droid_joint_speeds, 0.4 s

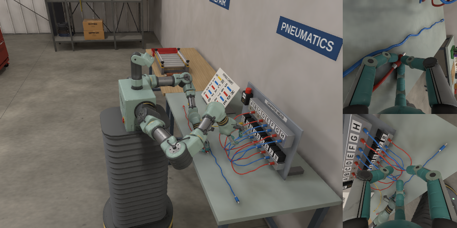R joints 145 85 -118 123 -124 95 10, 451 -432 327, 61 0 -79, -79 0 -61, 32, tips 0 -24 146, 21 12 147, -20 12 147. L joints 90 9 -133 101 -15 -13 -69, 447 -137 16, 12 -76 -63, 10 -63 77, 10, tips 0 11 142, 14 -5 144, -13 -4 144. Torso joints 401. Base. Camera -202 -1344 1112, 27 81 -52, 96 -29 4

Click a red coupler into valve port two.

[0.00, 0.00, 0.00, 0.00, 0.00, 0.00, 0.00, 0.78, 0.000, 0.000, 0.000, 0.000, 0.000, 0.000, 0.000, 0.000, 0.000, 0.06, 0.00, 0.00, 0.05, 0.03, 0.00, 0.02, 1.00, 0.000, -0.003, 0.000, -0.008, 0.004, -0.004, 0.008, 0.005, -0.006, 0.000, 0.000, 0.000, 0.000]
